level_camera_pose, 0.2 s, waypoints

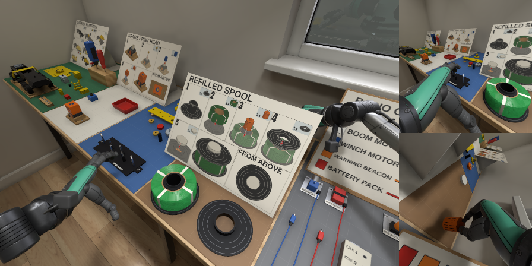R 367 423 531, 34 84 42, -79 1 61, 2, tips 15 34 124, 16 59 126, 7 44 67, -10 41 59, -22 41 54. L -208 428 308, 54 75 39, 27 29 -92, 96, tips 15 37 106, 21 -130 107, 4 -131 108, -12 -131 104, -30 -124 85. Base. Camera 520, 1 63 77, 100 -1 0
R592606383534584542421501561002t500500500i500500500m500500500r500500500l500500500 L448607327554575539527529408096t500500500i500500500m500500500r500500500l500500500 B500500500

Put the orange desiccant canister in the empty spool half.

R589594380533584543420501560000t501505499i501495498 Lm500500499r500499499l500498499
